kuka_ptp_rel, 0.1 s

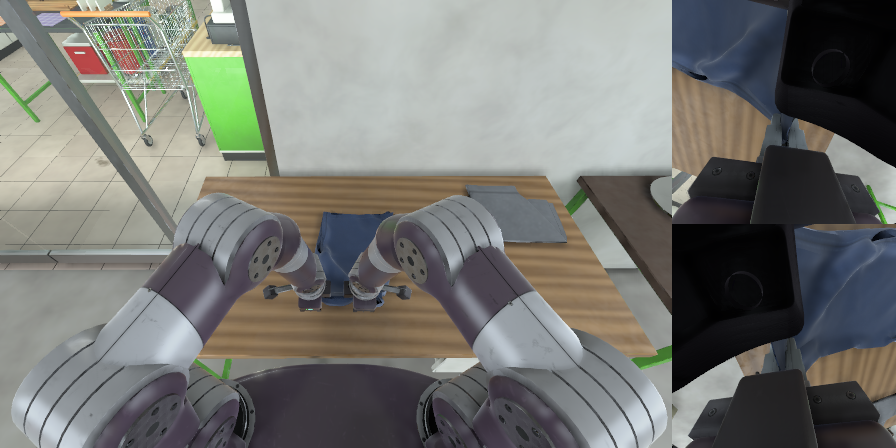R joints -27 -2 73 91 -33 9 -30, 350 -64 317, 20 0 -98, 98 0 20, 10. L joints -28 0 70 92 -42 9 -21, 352 58 318, 21 0 -98, -98 0 -21, 12. Torso joints 782. Base. Head 0 52. Camera 19 0 1051, 62 0 -79, 0 -100 0

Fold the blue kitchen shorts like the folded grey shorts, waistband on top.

R: PTP_REL {A1 -0.34, A2 -1.59, A3 -1.76, A4 2.98, A5 1.02, A6 0.38, A7 -0.71}
R: GRIP(5.6)
L: PTP_REL {A1 -0.64, A2 -1.52, A3 -1.63, A4 2.82, A5 1.05, A6 0.38, A7 -0.45}
L: GRIP(6.1)
